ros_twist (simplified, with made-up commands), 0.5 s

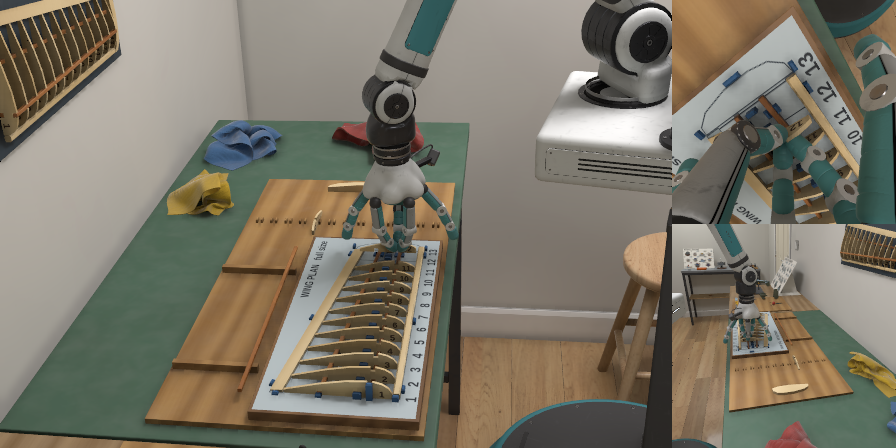R 378 257 63, -3 -1 -100, -21 98 0, 2, tips 0 -8 146, 89 -29 145, 6 7 147, -6 7 147, -90 -29 145. Base. Camera -86 1622 840, 34 -82 -46, -93 -36 -5

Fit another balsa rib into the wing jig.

twist: {linear: {x: 0.000, y: -0.001, z: -0.027}, angular: {x: -0.03, y: -0.03, z: 0.04}}
gripper: {position: 0.000}
thumb: {thumb_x: 0.000, thumb_y: 0.000, thumb_z: 0.000}
index: {index_x: 0.000, index_y: 0.000, index_z: 0.000}
middle: {middle_x: 0.002, middle_y: 0.002, middle_z: 0.001}
ring: {ring_x: 0.000, ring_y: 0.000, ring_z: 0.000}
little: {little_x: 0.000, little_y: 0.000, little_z: 0.000}
cmd_vel: {linear: {x: 0.000, y: 0.000}, angular: {z: 0.000}}
